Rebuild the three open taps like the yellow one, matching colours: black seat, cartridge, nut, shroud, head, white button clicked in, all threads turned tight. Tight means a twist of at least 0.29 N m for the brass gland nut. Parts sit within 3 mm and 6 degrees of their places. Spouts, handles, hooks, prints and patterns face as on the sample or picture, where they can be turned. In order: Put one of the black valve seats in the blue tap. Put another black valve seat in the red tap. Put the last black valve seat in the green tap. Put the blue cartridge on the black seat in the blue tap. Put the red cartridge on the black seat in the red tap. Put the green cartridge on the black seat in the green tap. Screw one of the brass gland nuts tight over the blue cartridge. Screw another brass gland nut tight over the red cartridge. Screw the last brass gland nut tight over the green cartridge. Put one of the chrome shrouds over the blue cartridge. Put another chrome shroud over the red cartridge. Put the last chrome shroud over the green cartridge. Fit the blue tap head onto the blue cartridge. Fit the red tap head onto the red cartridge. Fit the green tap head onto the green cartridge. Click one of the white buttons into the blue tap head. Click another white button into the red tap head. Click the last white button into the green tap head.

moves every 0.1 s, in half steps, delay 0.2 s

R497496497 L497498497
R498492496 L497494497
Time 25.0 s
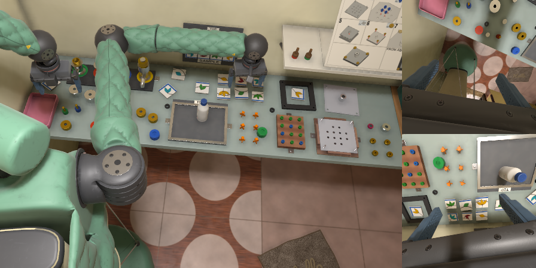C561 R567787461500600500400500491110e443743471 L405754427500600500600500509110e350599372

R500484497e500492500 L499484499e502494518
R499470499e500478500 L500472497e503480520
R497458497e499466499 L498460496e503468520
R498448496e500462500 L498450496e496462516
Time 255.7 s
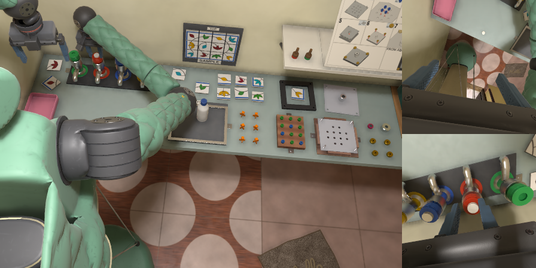C561 R413812511500600500400500508034e508778428 L405714427500600500600500509110e351558372

R522528396499500499503
R519534399
R519536399
R519534402
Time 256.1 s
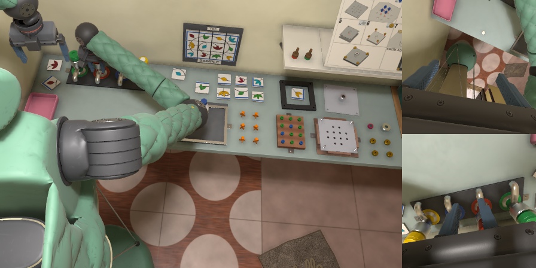C561 R418816490500600501400500508037e519784416 L405714427500600500600500509110e350558372

R521534401
R521536401
R519538402500500500503e543512441
R518544406e541508443
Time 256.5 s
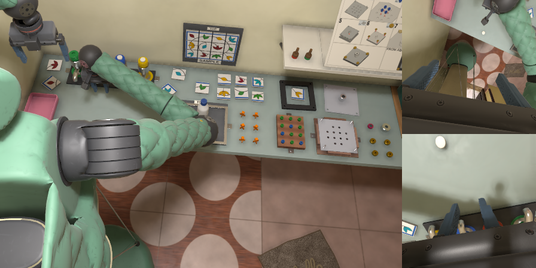C561 R422824470500600500400500508037e528788402 L405714427500600500600500509110e350558372

R517548413
R515546426
R510538440
R508528457
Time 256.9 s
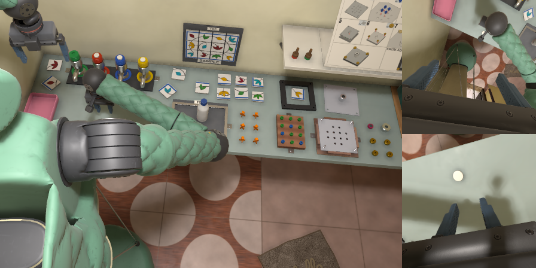C561 R426833451500600500400500508040e536790390 L405714427500600500600500509110e350559372

R504518470
hold
R498500493
hold
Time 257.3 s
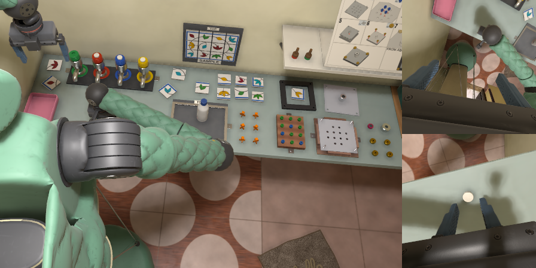C561 R428839444500600500400500508040e538790385 L405714427500600500600500509110e350559372

hold
R499508499
R500520497
R500528497
R499526499
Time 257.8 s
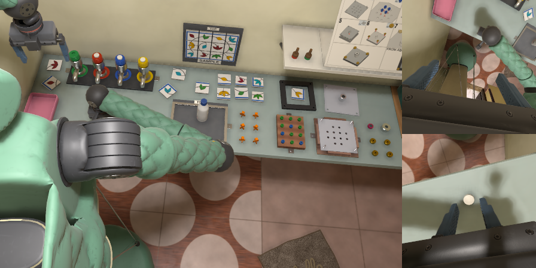C561 R428842443500600500400500508040e538791384 L405714427500600500600500509110e350559372

R497522500
R499514499
hold
hold
